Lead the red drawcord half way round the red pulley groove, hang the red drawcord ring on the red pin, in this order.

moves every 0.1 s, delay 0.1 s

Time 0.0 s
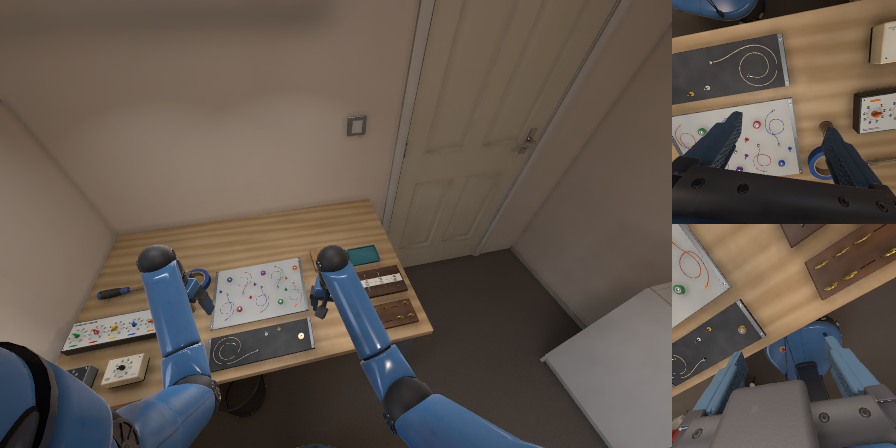C545 R493684346500600500599500487094e529643277 L390684346500600500401500513094e426649279

hold
B502501500
B506502500
B512504500
B518507500
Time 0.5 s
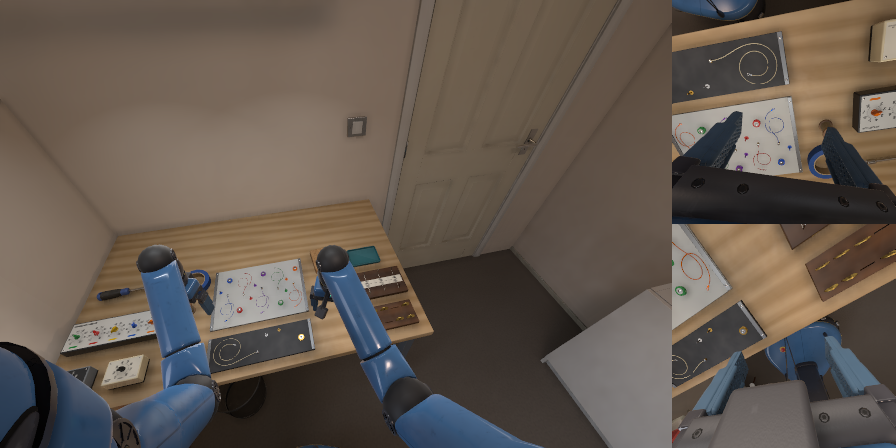C545 R493683346500600500599500487094e529643277 L390683347500600500401500513094e426649280

B524509500
B528510500
B531512500
B533513500
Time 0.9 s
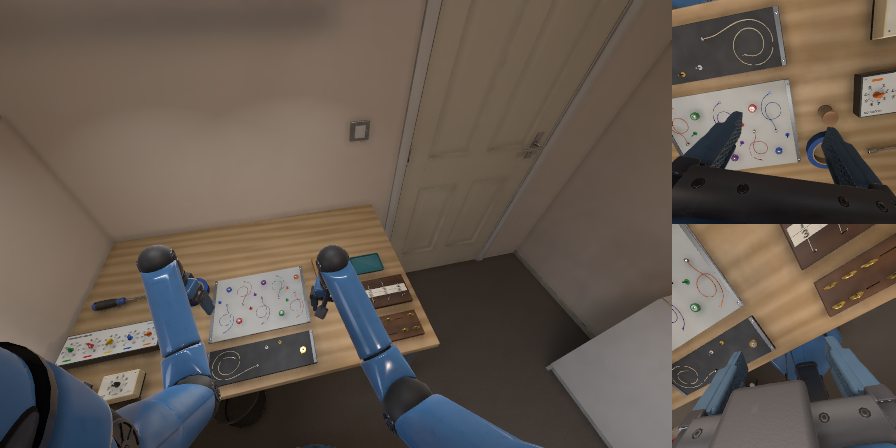C545 R493684346500600500599500487094e529643275 L390684346500600500401500513094e427649277

B534512500
B533512500
B531512500
B529511500
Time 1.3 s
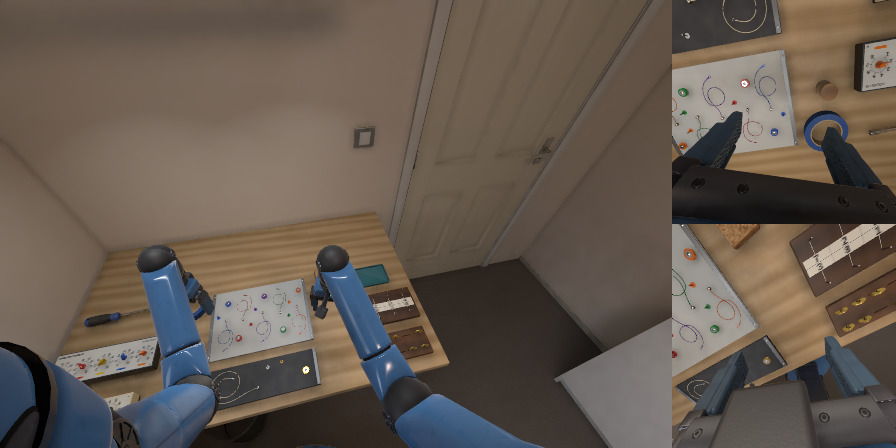C545 R493684346500600500599500487094e529643275 L390684346500600500401500513094e427649277

B526509500
B521508500
B515506500
B509503499
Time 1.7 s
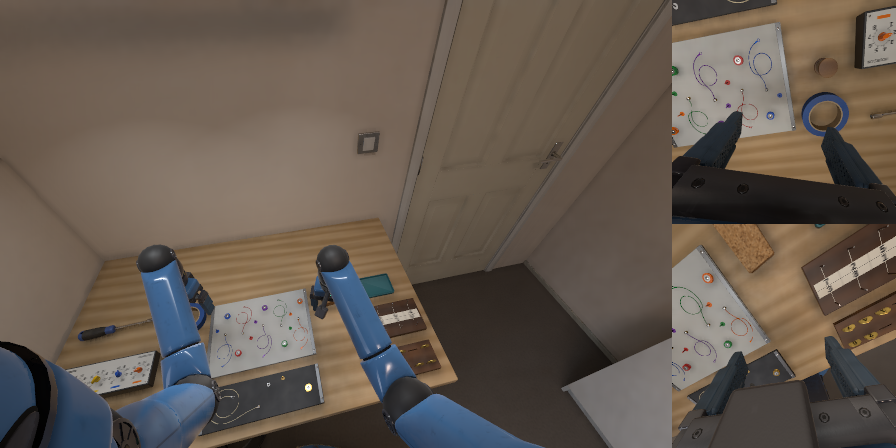C545 R493684345500600500599500487094e529643275 L390684346500600500401500513094e427649277

B504501500
hold
hold
hold
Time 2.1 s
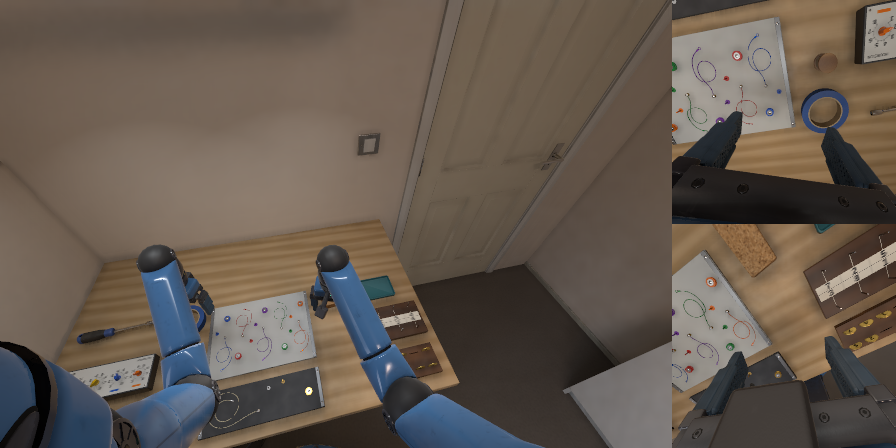C545 R493684346500600500599500487094e528643277 L390684346500600500401500513094e426649280

hold
L501501502500501500460
L505505505501507500460
L510510510501515500460
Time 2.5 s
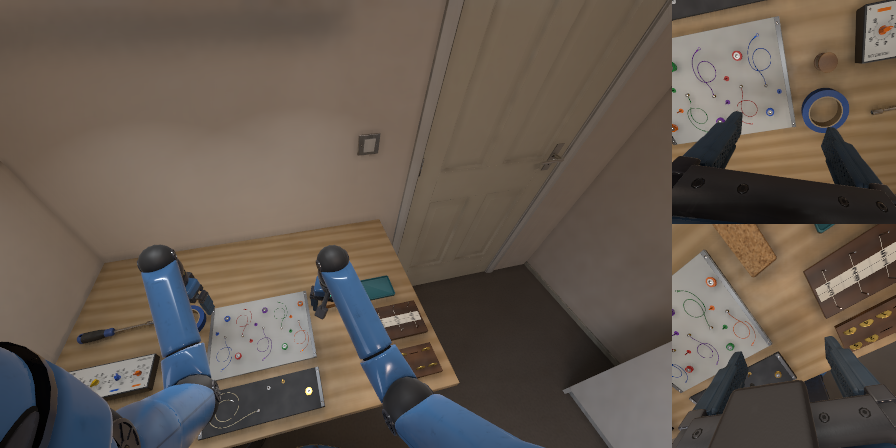C545 R493684346500600500599500487094e529643276 L390684346500600500401500515094e426649279

L516516515502524499500
L521521520504531498460
L522525522504534498460
L522526522503535498460
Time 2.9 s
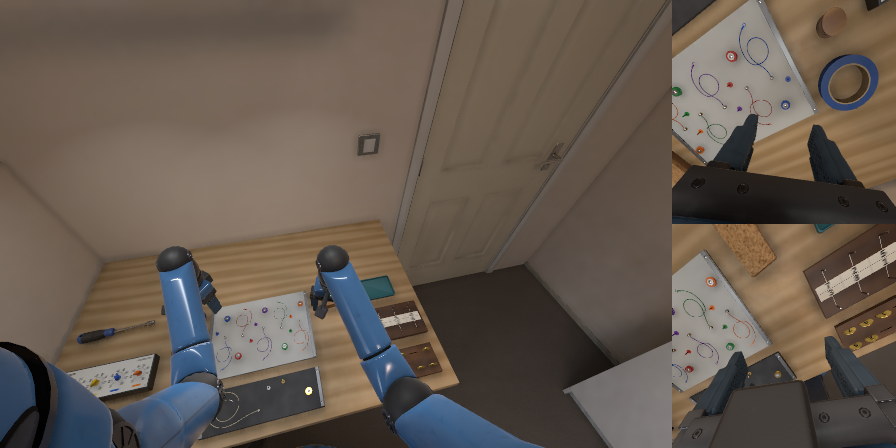C545 R493684346500600500599500487094e528643277 L397692354503600503414501552054e428649281

L521527520503535498462
L520528519503535497500
L519529517503534496500
L517530516502534496500
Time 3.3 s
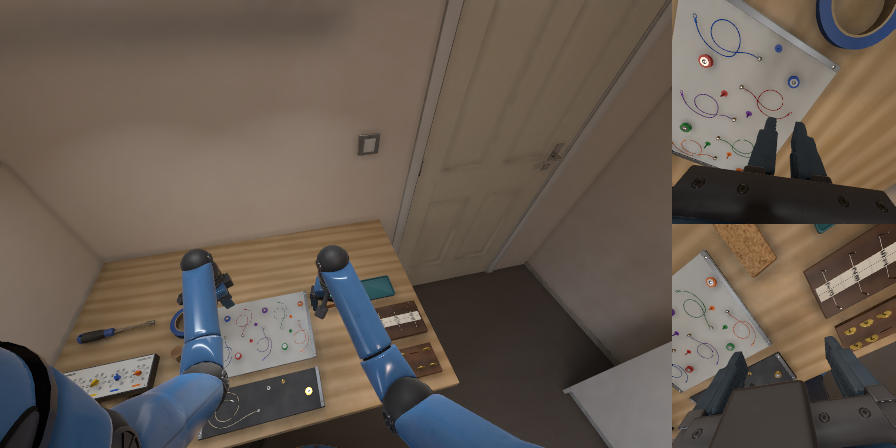C545 R493684346500600500599500487094e529643277 L408706364510599504458501591016e429647286

L516532513502534496500
L514532512502533496500
L509528508501527497500
L505520505500520498500
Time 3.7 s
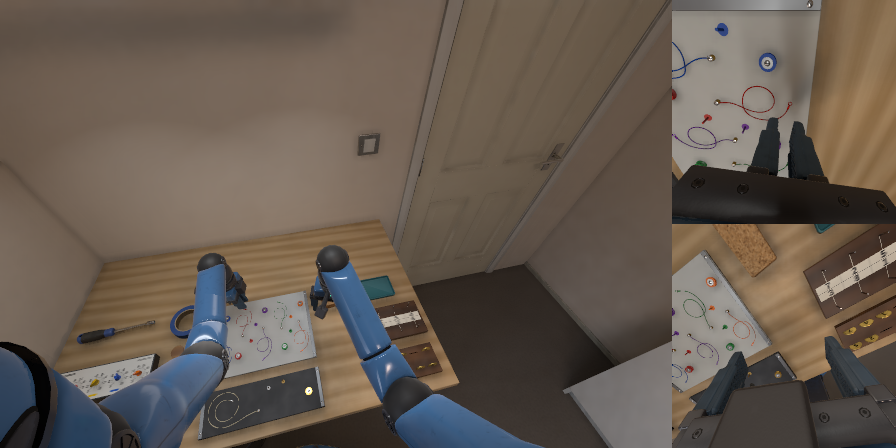C545 R493684346500600500599500487094e529643276 L413719368516599499501500600016e428643293

L503510501500511499500
hold
hold
hold
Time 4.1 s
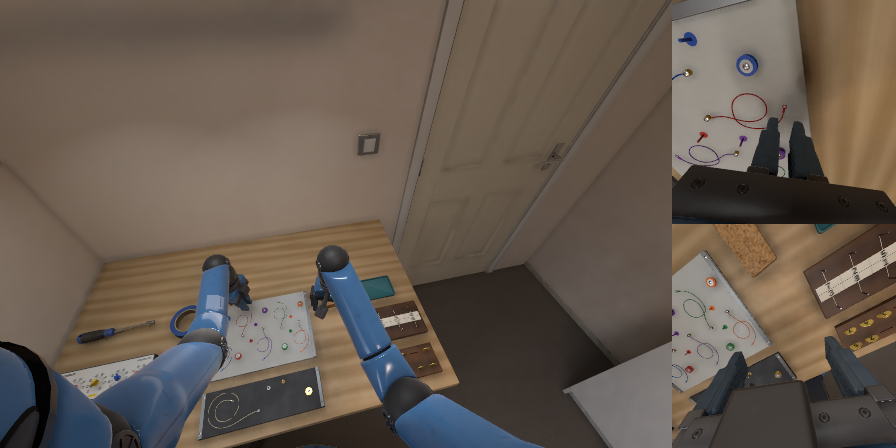C545 R493684346500600500599500487094e529643276 L414723369517598497515501599016e427640298

hold
hold
L500505499500498500500
L501510498
L501510498500499500500
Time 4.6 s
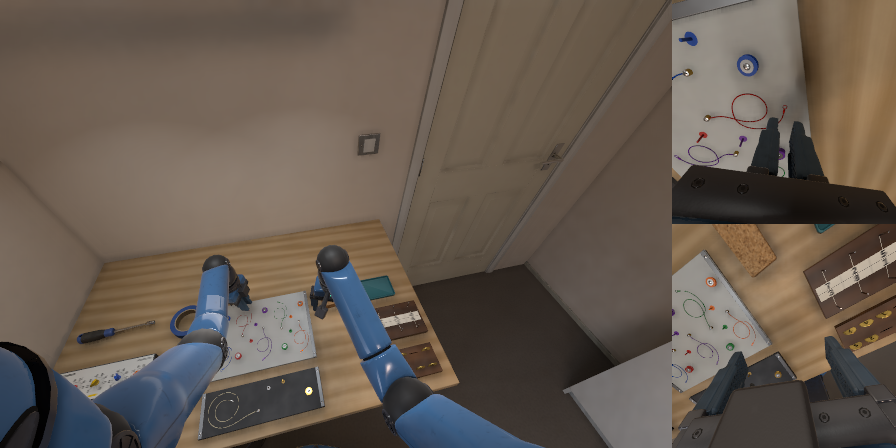C545 R493684346500600500599500487094e529643276 L414724369517598497513500599016e427639299

L500507500
L500506500
L500505500
hold
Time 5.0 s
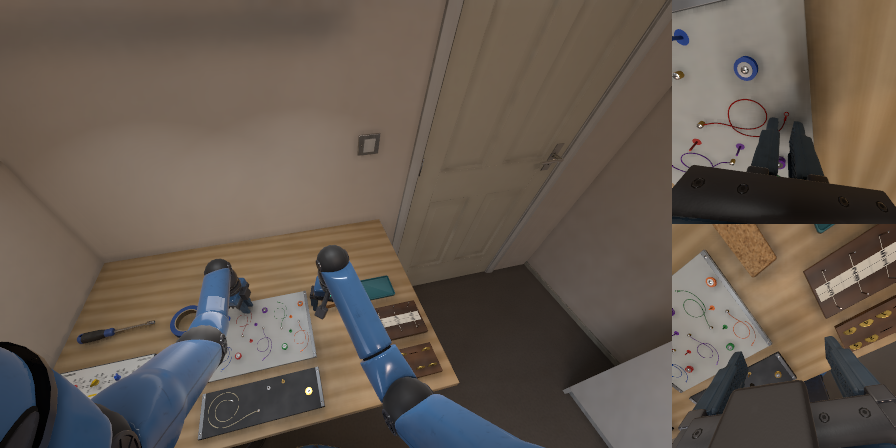C545 R493684346500600500599500487094e529643277 L414728369517598497513500599016e427639300

hold
L500501500500499500484
hold
L500501500500500500500
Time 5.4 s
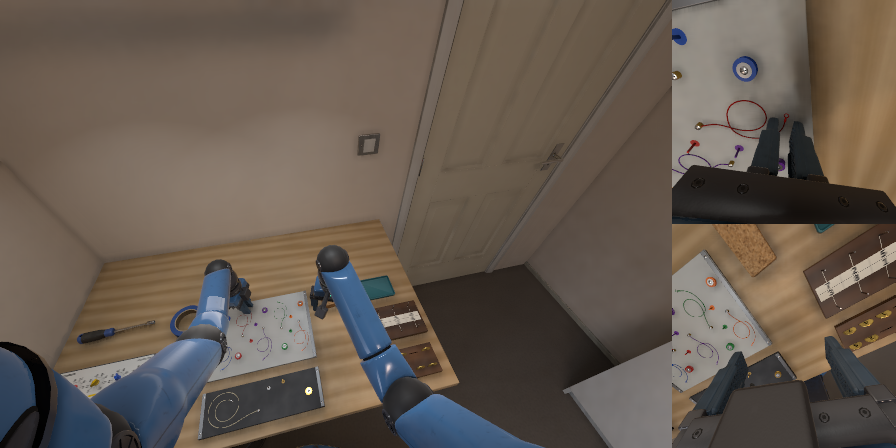C545 R493684346500600500599500487094e528643277 L414728369517598498512500599016e426638300

hold
hold
L500501499
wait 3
L500490496
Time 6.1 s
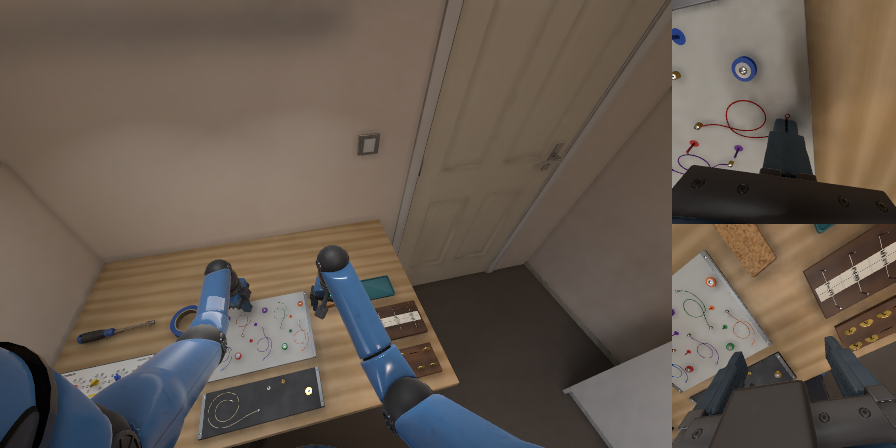C545 R493684346500600500599500487094e528643277 L414728369517598498512500599002e426638300

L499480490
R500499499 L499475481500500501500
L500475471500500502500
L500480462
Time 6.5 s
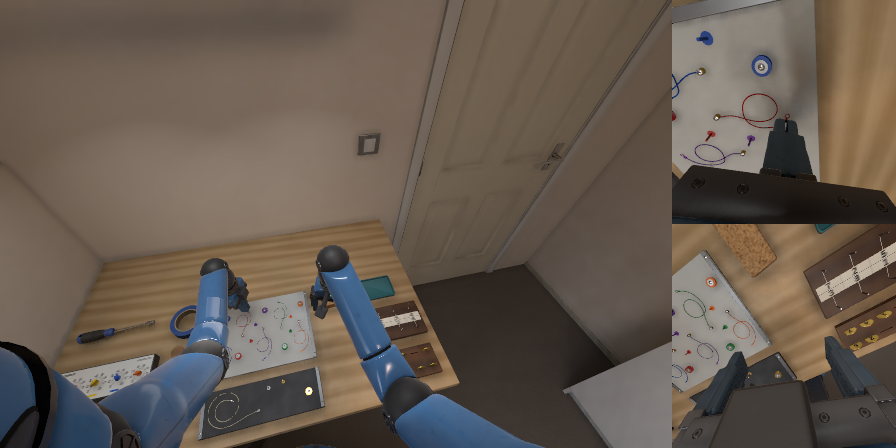C545 R493684346500600500599500487094e529643276 L414721364517599498512500599002e429644291

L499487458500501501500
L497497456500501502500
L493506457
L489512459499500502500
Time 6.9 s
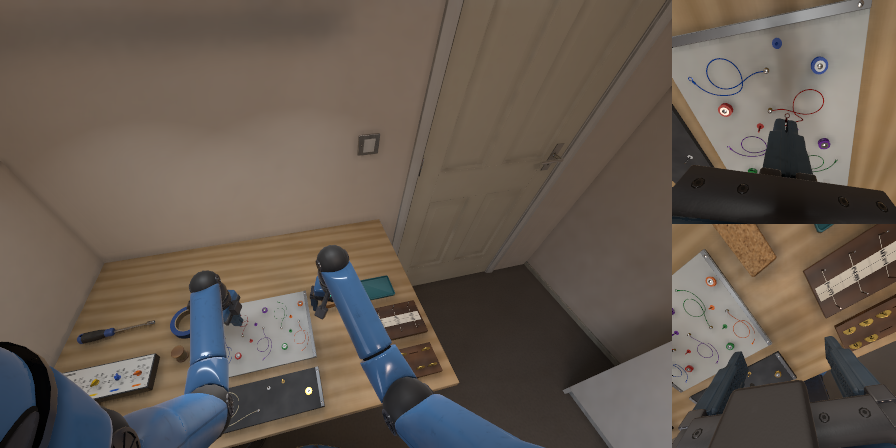C545 R493684346500600500599500487094e528643277 L413715347514599499513499599002e434652273

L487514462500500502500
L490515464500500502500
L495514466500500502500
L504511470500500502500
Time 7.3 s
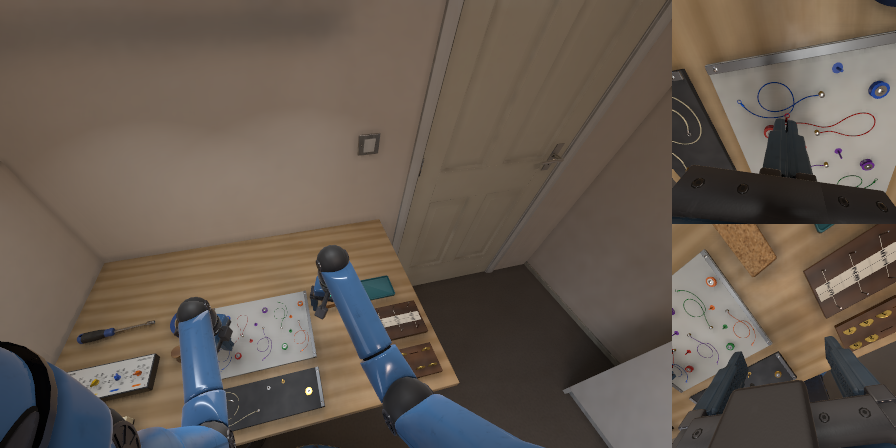C545 R493684346500600500599500487094e529643276 L409722328511599499513500599002e439656257

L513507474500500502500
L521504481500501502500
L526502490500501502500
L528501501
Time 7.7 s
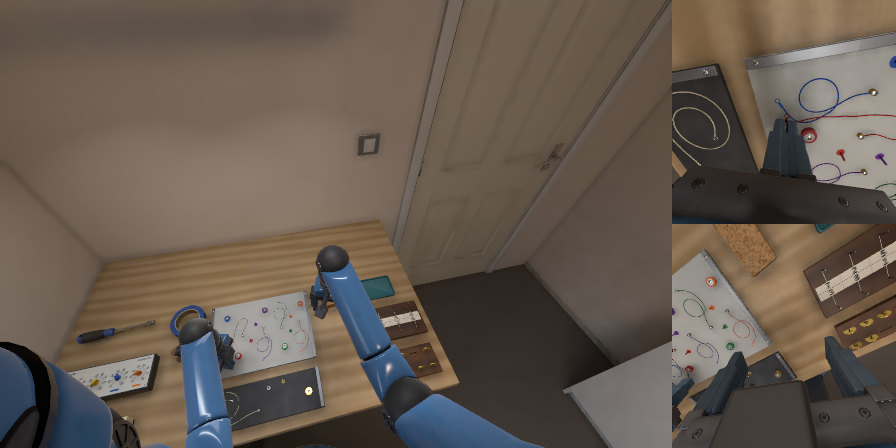C545 R493684346500600500599500487094e529643277 L415725318508600499513500599002e444656246

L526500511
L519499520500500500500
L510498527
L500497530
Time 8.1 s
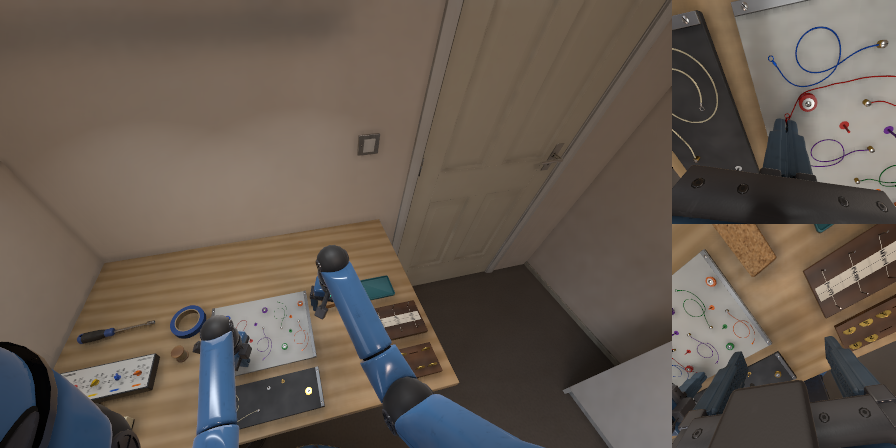C545 R493684346500600500599500487094e528643277 L424725323507600499514500599002e443656248

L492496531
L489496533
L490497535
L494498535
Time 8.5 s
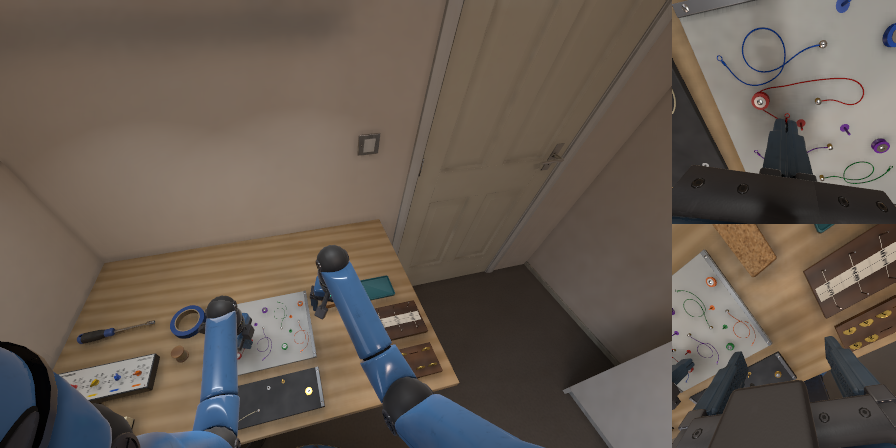C545 R493684346500600500599500487094e529643276 L422724339507600499514501599002e438655265

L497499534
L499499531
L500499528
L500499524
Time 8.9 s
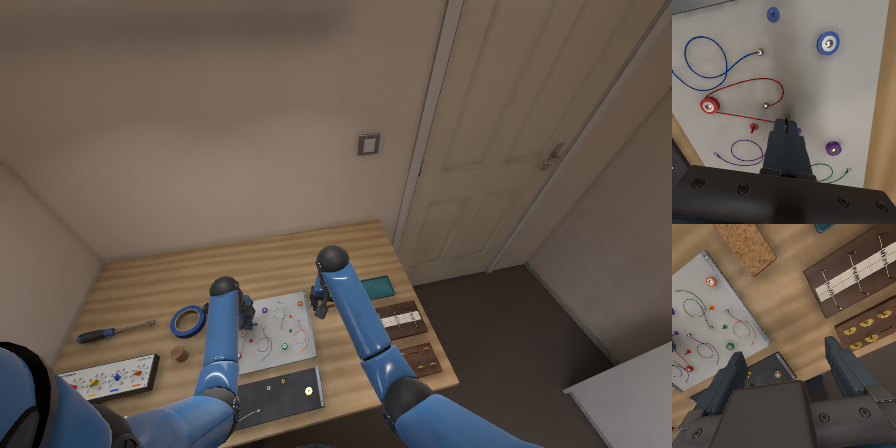C545 R493684346500600500599500487094e529643276 L420723353507600498514501599002e435651279

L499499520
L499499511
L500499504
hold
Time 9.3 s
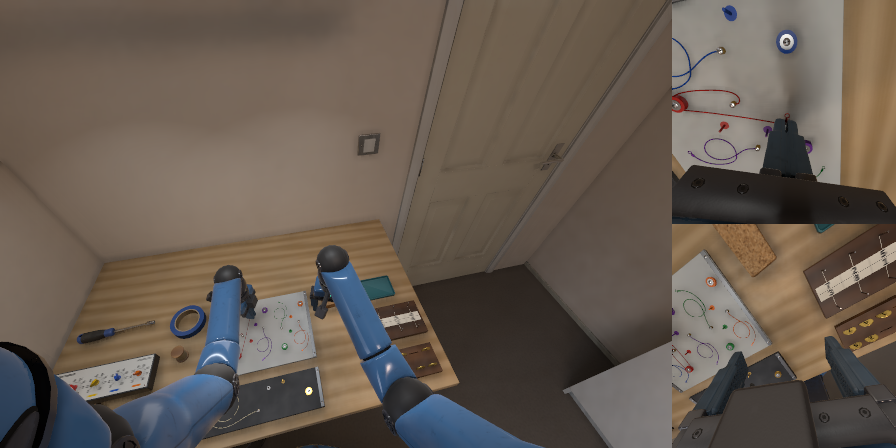C545 R493684346500600500599500487094e529643276 L420723360507600499514501599002e434648284

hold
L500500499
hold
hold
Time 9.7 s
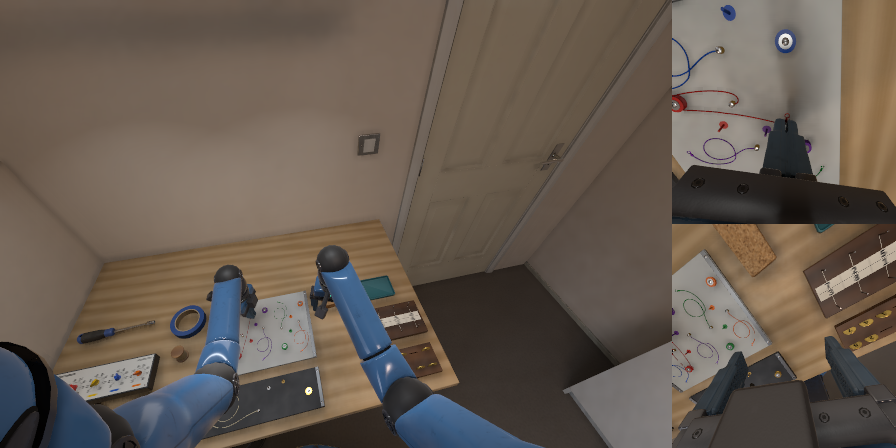C545 R493684346500600500599500487094e529643277 L420723360507600499514500599002e434648285

L500500499
hold
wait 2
L503500489
L507500479500501500500
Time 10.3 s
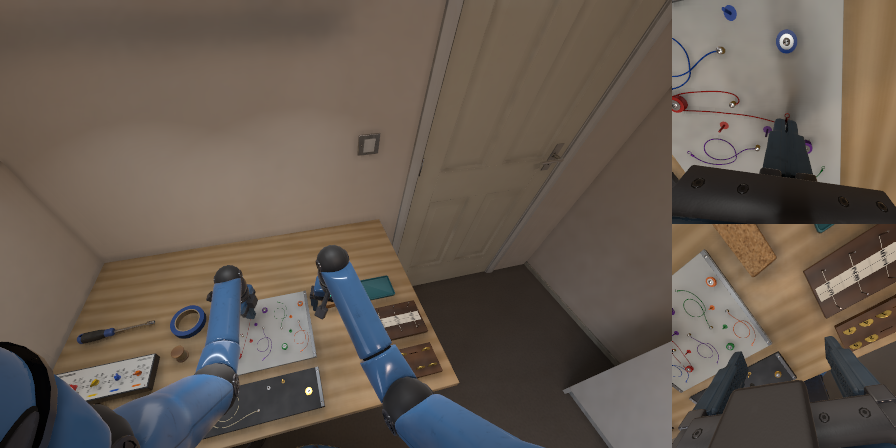C545 R493684346500600500599500487094e529643276 L420723359507600499514500599002e435649282

L513500475
L518499475
L519498475
L515498475
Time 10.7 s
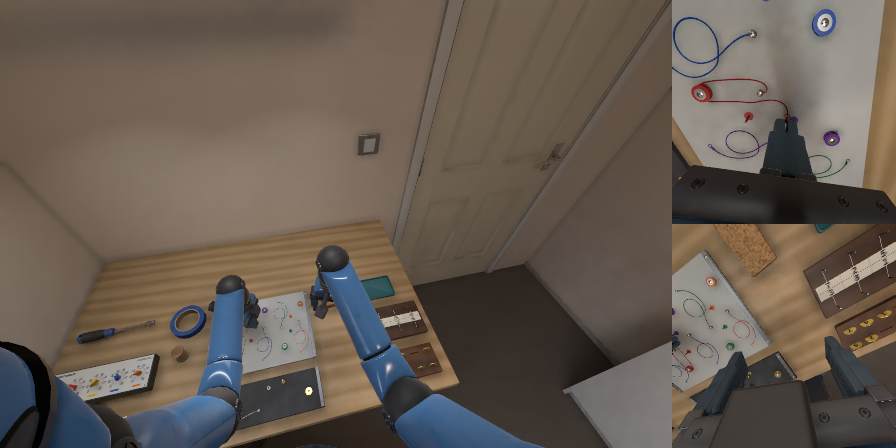C545 R493684346500600500599500487094e529643277 L426723350507600499514500599002e438653273

L506498478
L497499481
L495499489
hold
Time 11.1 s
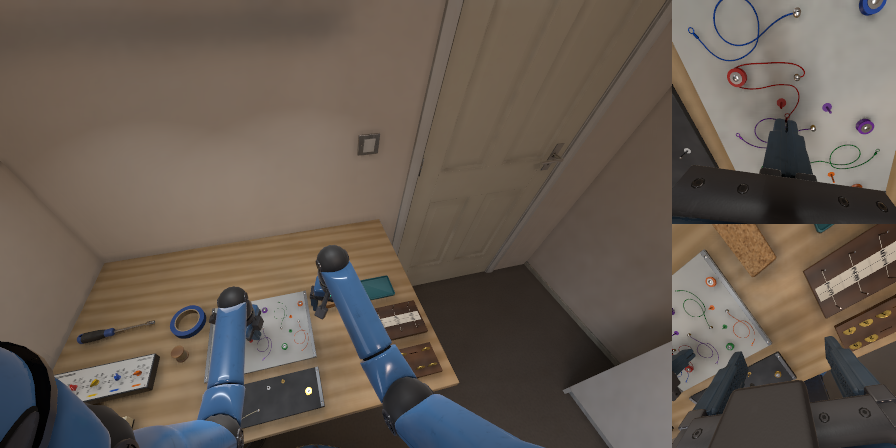C545 R493684346500600500599500487094e528643277 L428722340507600499514500599002e440655263

hold
hold
L500500500
hold
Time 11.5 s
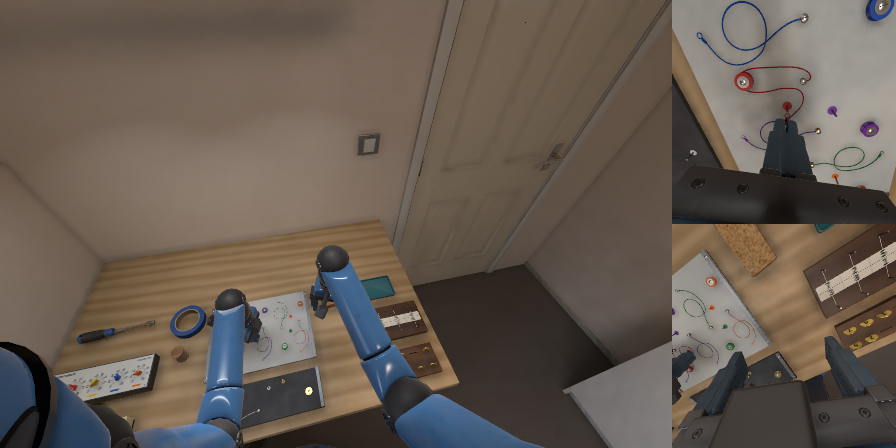C545 R493684346500600500599500487094e528643276 L428722339507600499514500599002e440655262

L499501500
L499504500
L500505500
L500504500
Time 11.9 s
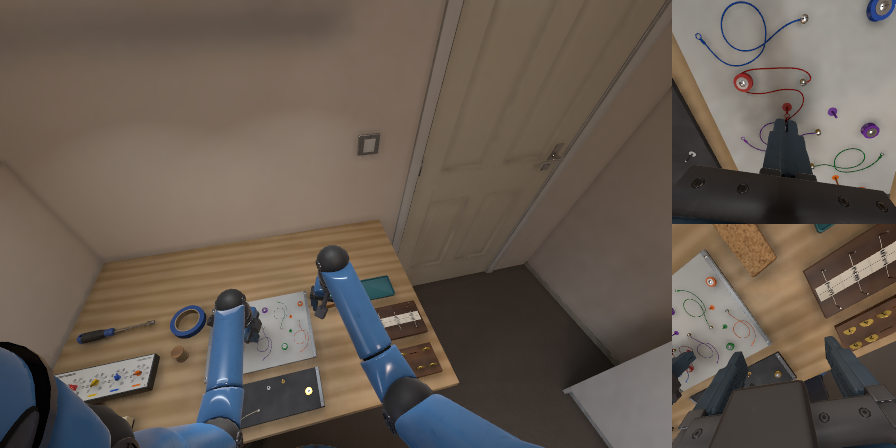C545 R493684346500600500599500487094e529643277 L428723339507600499514500599002e440655263

L500504500
L500504500
L500504500
L500505500
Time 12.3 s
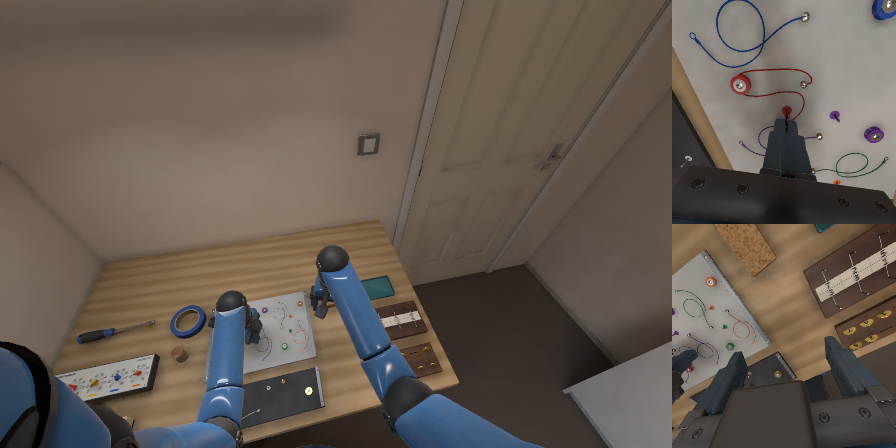C545 R493684346500600500599500487094e529643276 L428725339507600499514500599002e440655263

L500505500
L500505500
hold
L500501500
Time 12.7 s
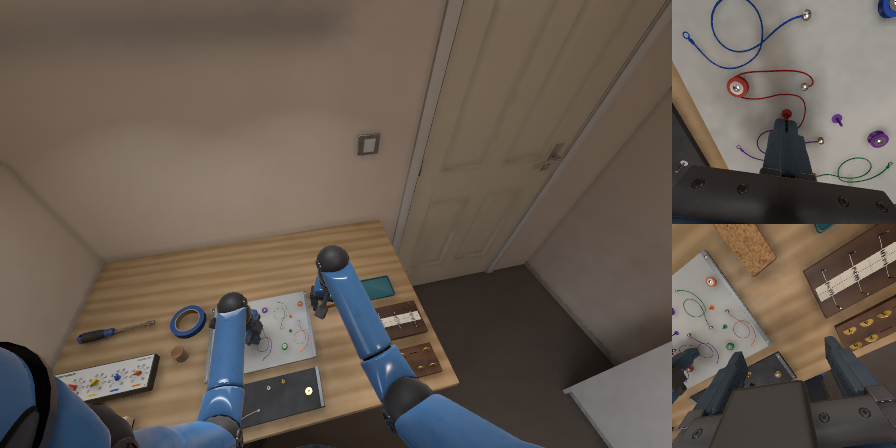C545 R493684346500600500599500487094e529643277 L428728340507600499514500599002e440655263

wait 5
L501499500
hold
hold
L500500500500500500512
hold
hold
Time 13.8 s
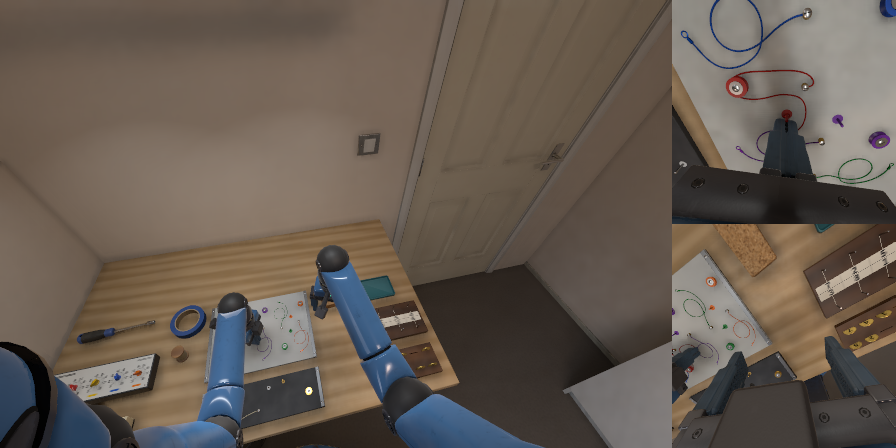C545 R493684346500600500599500487094e529643277 L428728340507600499514500599002e440655263

hold
hold
hold
L501494500500500500531
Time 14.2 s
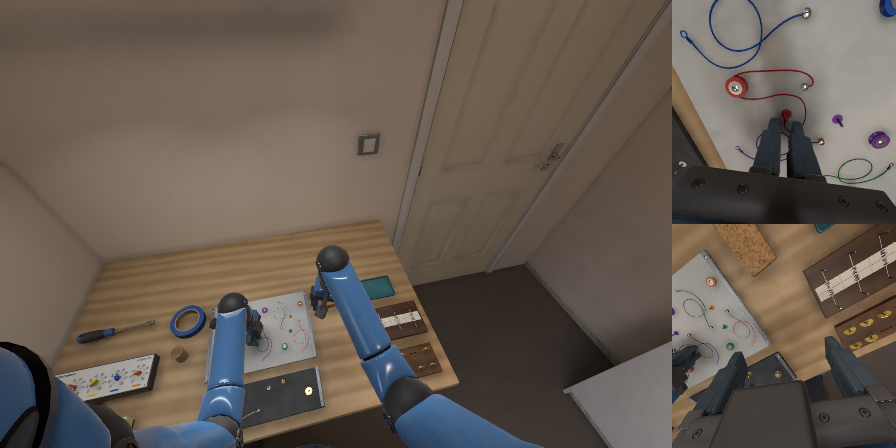C545 R493684346500600500599500487094e529643276 L428728340507600499514500599014e440655263

L502486499
L499475499
L494467498
L484462497
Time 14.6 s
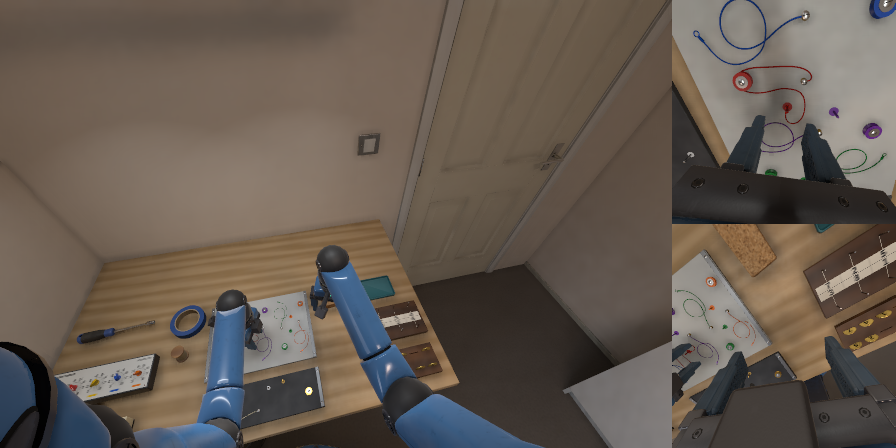C545 R493684346500600500599500487094e528643276 L427720339507600499514500599045e440655262

L475462495
L471468495
L472476496
L483486497
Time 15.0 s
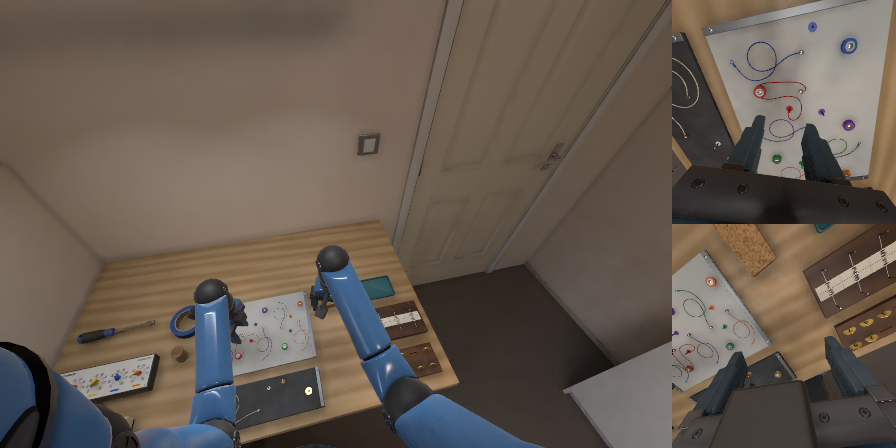C545 R493684346500600500599500487094e528643277 L419706338507600499514500599045e439655262

hold
hold
hold
L500500500
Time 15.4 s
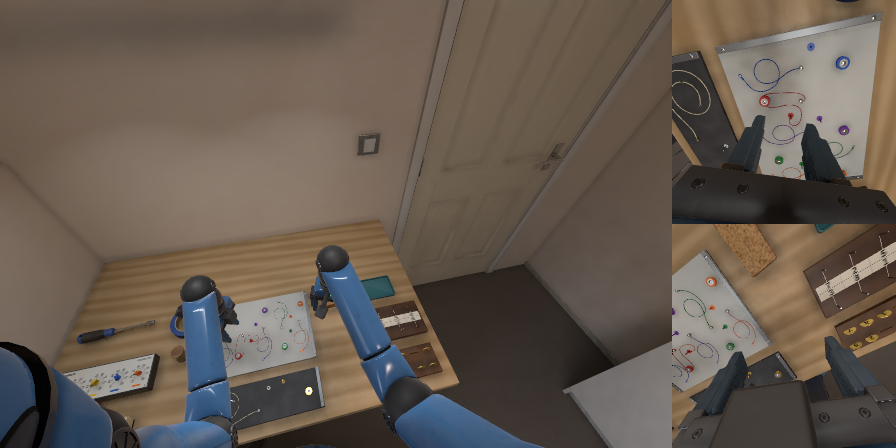C545 R493684346500600500599500487094e529643276 L414703337507600499514500599045e438655263

hold
hold
hold
hold
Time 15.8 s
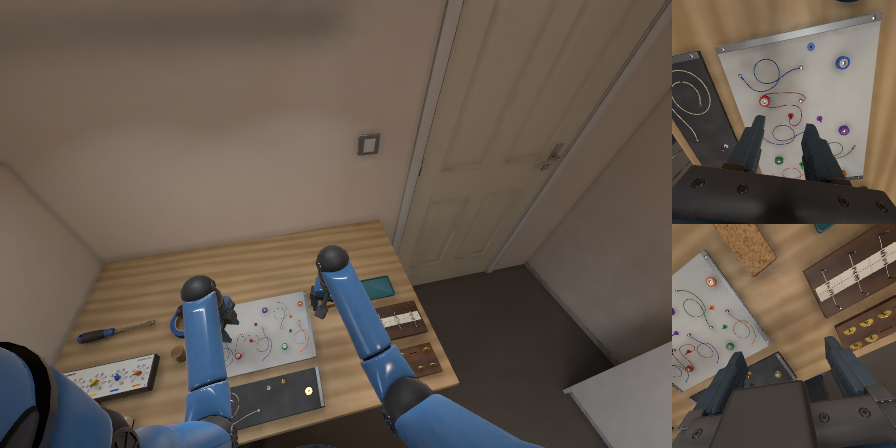C545 R493684346500600500599500487094e529643276 L414703337507600499514500599045e438655263

hold
hold
hold
hold
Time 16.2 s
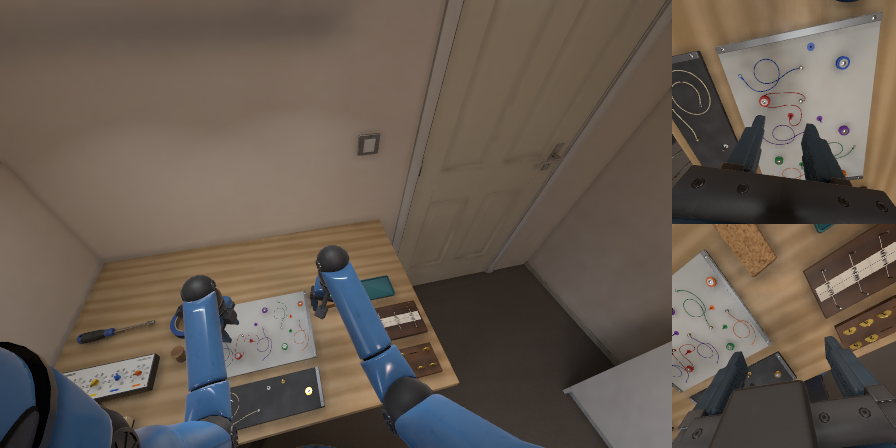C545 R493684346500600500599500487094e528643276 L414703337507600499514500599045e438655263

done
